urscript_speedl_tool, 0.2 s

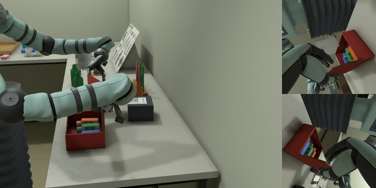R -123 426 1023, 17 65 74, -97 0 23, 26, tips 13 20 105, 18 58 105, 3 59 105. L -178 425 1348, 42 64 -64, 84 0 54, 25, tips 12 -21 105, 18 -58 105, 3 -59 105. Base. Camera 1383, 0 34 94, 100 0 0

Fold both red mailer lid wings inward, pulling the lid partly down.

speedl(in_tool([0.008, 0.023, 0.077, 0.00, 0.00, 0.00]), a=5) # right
rq_move(173) # right
set_thumb([0.000, 0.000, 0.000]) # right
set_index([0.000, 0.000, 0.000]) # right
set_middle([0.000, 0.000, 0.000]) # right
speedl(in_tool([0.005, -0.025, 0.081, 0.00, 0.00, 0.00]), a=5) # left
rq_move(174) # left
set_thumb([0.000, 0.000, 0.000]) # left
set_index([0.000, 0.000, 0.000]) # left
set_middle([0.000, 0.000, 0.000]) # left
set_base([0.000, 0.000, 0.00])
